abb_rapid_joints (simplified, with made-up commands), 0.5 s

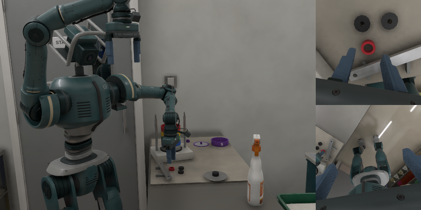R joints 156 8 -129 63 -24 106 -140, 408 -84 572, 0 0 -100, 0 -100 0, 110. L joints 39 81 -66 133 66 -76 69, 285 314 67, 0 0 -100, 27 -96 0, 43. Torso joints 490. Base. Camera 1156 -792 601, -64 75 -18, 76 64 -3
T_ROB_R: MoveAbsJ [156.3,8.4,-129.1,62.8,-24.4,106.2,-140.0], v10, fine, tool0;
T_ROB_R: g_MoveTo 110.0;
T_ROB_L: MoveAbsJ [39.2,81.4,-66.0,133.0,66.5,-76.1,68.7], v10, fine, tool0;
T_ROB_L: g_MoveTo 43.0;
Set_torso [489.6];
Set_base [0.0,0.0,0.0];

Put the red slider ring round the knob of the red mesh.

T_ROB_L: MoveAbsJ [36.5,79.4,-67.8,130.4,62.5,-73.2,68.8], v40, fine, tool0;
Set_base [-0.2,0.2,0.0];
